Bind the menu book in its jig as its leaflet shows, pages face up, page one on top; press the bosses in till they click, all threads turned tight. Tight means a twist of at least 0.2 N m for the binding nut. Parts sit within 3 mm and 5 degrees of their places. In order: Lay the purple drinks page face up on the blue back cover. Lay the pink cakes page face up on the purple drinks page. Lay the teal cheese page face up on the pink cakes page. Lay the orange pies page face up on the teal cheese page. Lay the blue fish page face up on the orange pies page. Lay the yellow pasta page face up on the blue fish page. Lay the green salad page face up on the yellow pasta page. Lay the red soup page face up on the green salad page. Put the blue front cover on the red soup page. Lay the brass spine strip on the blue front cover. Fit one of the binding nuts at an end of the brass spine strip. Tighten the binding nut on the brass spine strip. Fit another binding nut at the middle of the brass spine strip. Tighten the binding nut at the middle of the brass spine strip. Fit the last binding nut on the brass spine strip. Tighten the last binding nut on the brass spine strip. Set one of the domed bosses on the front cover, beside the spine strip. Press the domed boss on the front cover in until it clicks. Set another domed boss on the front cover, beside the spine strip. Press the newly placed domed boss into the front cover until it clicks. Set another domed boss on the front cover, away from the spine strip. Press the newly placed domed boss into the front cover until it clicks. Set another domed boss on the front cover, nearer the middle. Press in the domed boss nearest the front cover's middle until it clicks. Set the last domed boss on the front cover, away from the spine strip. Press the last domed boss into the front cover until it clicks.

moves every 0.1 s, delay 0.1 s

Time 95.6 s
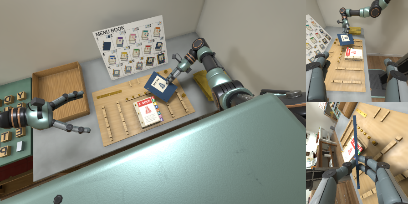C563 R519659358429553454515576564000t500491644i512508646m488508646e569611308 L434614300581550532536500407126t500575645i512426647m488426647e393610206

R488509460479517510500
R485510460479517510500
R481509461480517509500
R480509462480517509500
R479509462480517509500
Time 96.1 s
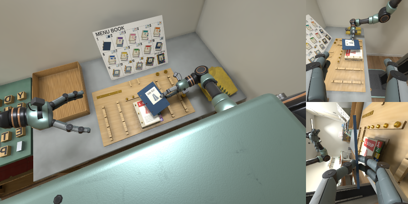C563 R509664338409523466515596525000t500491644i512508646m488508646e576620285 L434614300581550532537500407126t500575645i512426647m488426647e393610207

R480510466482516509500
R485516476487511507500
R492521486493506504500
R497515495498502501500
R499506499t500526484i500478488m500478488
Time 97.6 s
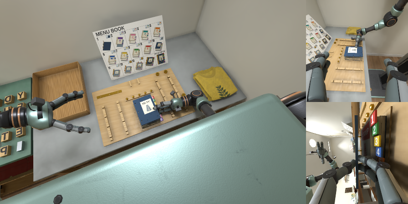C563 R503674329403512479512599504000t500491645i512508646m488507646e572624276 L434614301581550532537500407126t500575645i512426647m488426647e393610207

R500501499502500496500
R500500498502500496500
R500499498502500495500
R500497498502500494500
hold
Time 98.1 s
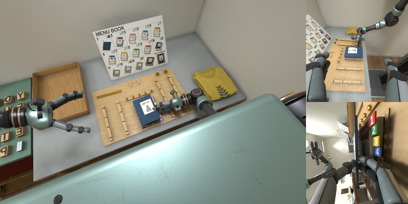C563 R502674328405522479521598508000t500491645i512508646m488507646e574623272 L434614300581550532537500407126t500575645i512426647m488426647e393610207

R500498499501500499500
hold
hold
R501501500497500507500
R502501500495500513500
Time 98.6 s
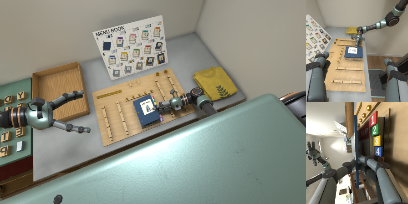C563 R502674328404519479518598507000t500491645i512508646m488507646e573623273 L434614301581550532537500407126t500575645i512426647m488426647e393610207

R501496500496500511500
R500492499
R500493498
R501496498
R501498499500500501500
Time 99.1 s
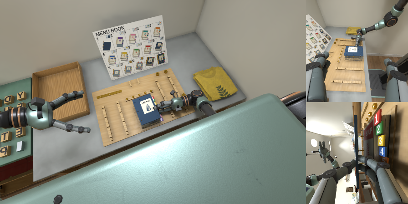C563 R503671328403509478509600503000t500491645i512508646m488507646e572623275 L434614300581550532537500407126t500575645i512426647m488426647e393610207

hold
hold
hold
R500504499502500499500t500525485
R501508499503501499500
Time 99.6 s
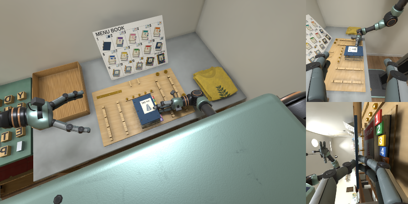C563 R503672328403509478509600504000t500491645i512508646m488507646e572624275 L434614300581550532537500407126t500575645i512426647m488426647e393610207

R501507500503501498500
R500502500502500497500
R500501499502500496500
R500501499502500496500
R500500499501500496500
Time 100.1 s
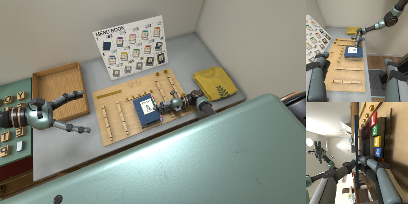C563 R503674328403515479514599508000t500491645i512508646m488507646e573623274 L434614301581550532537500407126t500575645i512426647m488426647e393610207

R500500499501500496500
R500499498502500495500
R500497498503501494500
hold
R500498499
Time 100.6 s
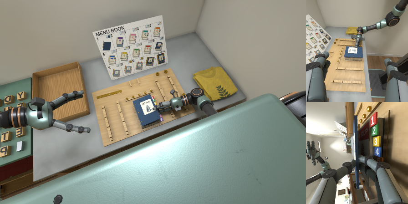C563 R502674328405524480522597511000t500491644i512508646m488507646e575623271 L434614300581550532537500407126t500575645i512426647m488426647e393610207

hold
hold
R501500500497499507500
R502500500495499513500
R501496500496500511500
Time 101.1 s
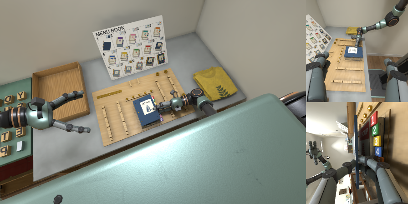C563 R503674328403514479513599507000t500491645i512508646m488507646e573623274 L434614301581550532537500407126t500575645i512426647m488426647e393610207

R500492499
hold
R501497499500500501500
hold
hold
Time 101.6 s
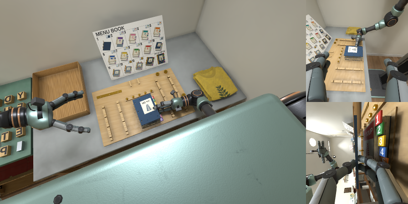C563 R502672328403510479509599506000t500491645i512508646m488507646e572623275 L434614300581550532537500407126t500575645i512426647m488426647e393610207

R500499499
hold
R501500499
R502505499499500503500
R502508499498500505500
R500505499499500502500
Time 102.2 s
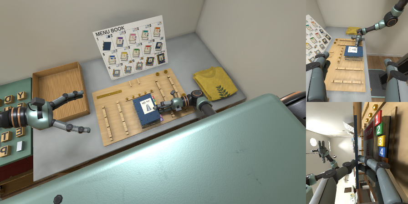C563 R503673328402507479506600505000t500491645i512508646m488507646e571624277 L434614300581550532537500407126t500575645i512426647m488426647e393610207

R500502499500500498500
R500501499501500496500
R500501499502500496500
R500501499502500496500
R500501499502500496500
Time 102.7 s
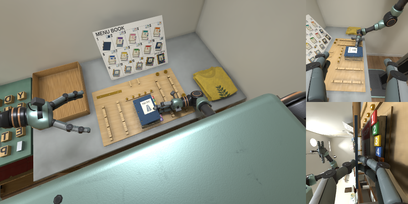C563 R503674328403511479510599506000t500491645i512508646m488507646e572624275 L434614301581550532537500407126t500575645i512426647m488426647e393610207

R499499498502500495500
R499498498502500494500
hold
R500498499501500499500
hold
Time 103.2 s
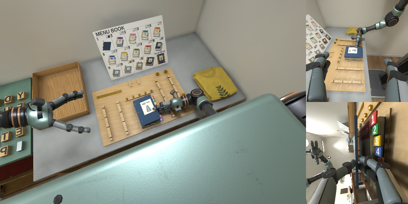C563 R502674328404519479517598509000t500491645i512508646m488507646e574623273 L434614300581550532537500407126t500575645i512426647m488426647e393610207

hold
R501501499497500507500
R502501499495500513500
R501496500496500510500
R500492499498500505500
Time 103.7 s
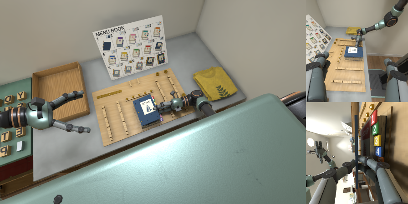C563 R503674328403508478507600505000t500491645i512508646m488507646e571624277 L434614300581550532537500407126t500575645i512426647m488426647e393610207

hold
hold
R501498499
hold
hold
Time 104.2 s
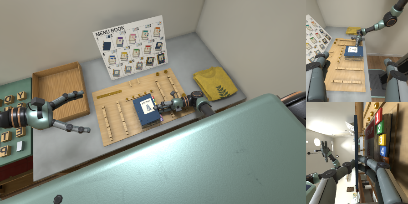C563 R503672328403505478505600503000t500491645i512508646m488507646e571624276 L434614300581550532537500407126t500575645i512426647m488426647e393610207

hold
R500505500500501503500
R500509500501501505500
R500507500501500503500
R500503500501500498500m500481489
R499502499502500496500
